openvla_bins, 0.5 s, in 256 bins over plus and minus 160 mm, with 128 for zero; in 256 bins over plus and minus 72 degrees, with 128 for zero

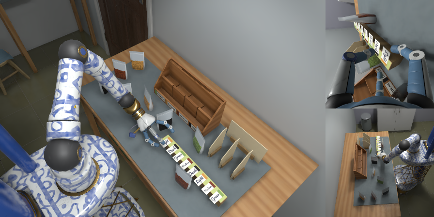R -2 147 1139, 65 75 10, -4 -10 99, 70, tips 0 -21 147, 32 19 146, -61 35 146. Base. Camera 1078, 0 -61 -79

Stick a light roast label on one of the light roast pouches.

129 135 134 128 128 128 125 128 128 128 128 128 128 128 128 128 128 128 128
